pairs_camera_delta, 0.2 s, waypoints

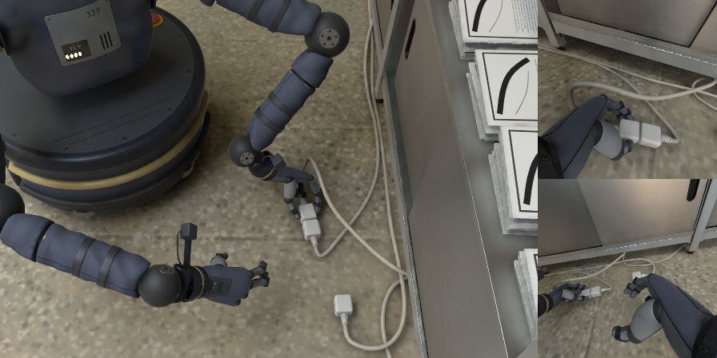R -54 169 1237, 16 -16 97, 95 29 -10, 62, tips 15 8 125, 24 85 126, 6 85 125, -10 40 67, -21 39 60. L 91 78 1468, 28 92 27, -80 38 -46, 30, tips 5 -26 123, 25 -68 125, 7 -75 126, -10 -43 56, -22 -42 51. Camera 1273, 2 -57 -82

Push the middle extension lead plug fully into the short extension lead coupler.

R: position x=+0 y=+0 z=+0 grip=+1 thumb thumb_x=+0 thumb_y=+0 thumb_z=+0 index index_x=+0 index_y=+1 index_z=+0 middle middle_x=+0 middle_y=+0 middle_z=+0 ring ring_x=+0 ring_y=+0 ring_z=-1 little little_x=+0 little_y=+0 little_z=+0 | L: position x=+0 y=+0 z=+3 rotation rx=+0.2 ry=-0.4 rz=-1.0 grip=-19 thumb thumb_x=+10 thumb_y=-3 thumb_z=-1 index index_x=-2 index_y=-4 index_z=-1 middle middle_x=-1 middle_y=+2 middle_z=-2 ring ring_x=+0 ring_y=+1 ring_z=+4 little little_x=+1 little_y=+2 little_z=+4
